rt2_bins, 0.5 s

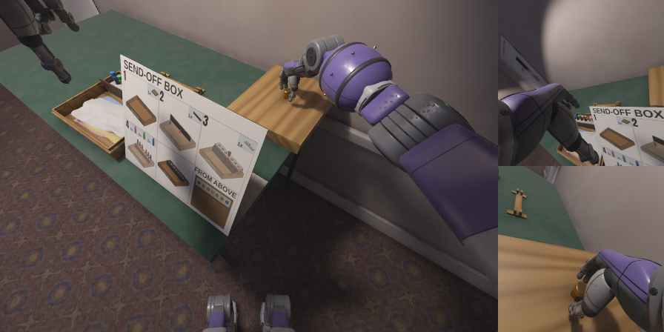R 739 -136 859, 6 1 -100, 96 27 7, 48, tips 15 15 124, 24 78 126, 6 78 125, -10 40 67. L 478 290 1137, 26 3 -97, -96 -13 -26, 62, tips 15 5 125, 15 -99 125, 6 -43 74, -10 -40 66. Base. Head 0 58. Camera 156 0 1295, 53 0 -85, 0 -100 0

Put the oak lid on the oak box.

0 128 128 123 128 128 128 144 128 131 128 128 124 128 128 125 128 128 128 128 128 128 128 128 128 128 92 128 128 128 128 128 128 128 128 128 128 128 128 128 128 128 128 128
